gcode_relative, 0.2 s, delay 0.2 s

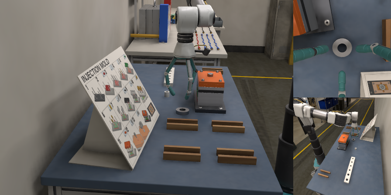R 577 -20 80, -1 0 -100, 90 44 0, 60, tips 0 -36 199, 32 18 199, -32 18 199. Base. Camera 1152 1203 532, -31 -89 -33, -95 32 1

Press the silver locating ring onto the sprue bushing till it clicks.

G91 G1 X0.1 Y0.8 Z-17.3 A0.0 B0.0 C0.0 S60.6
